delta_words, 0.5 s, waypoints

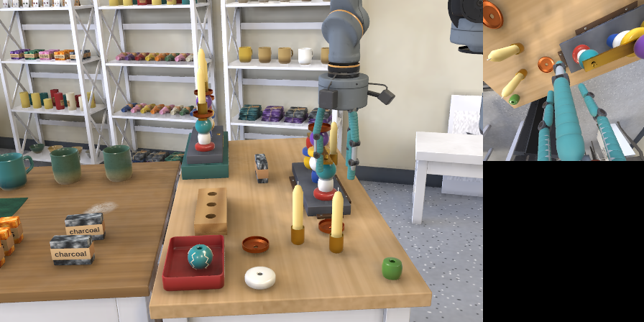R 201 390 998, 0 100 0, -36 0 93, 71. Base. Camera 519, -1 35 94, 100 3 0

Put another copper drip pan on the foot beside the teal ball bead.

R left 23 down 66 near 45 cw 4 B500500500
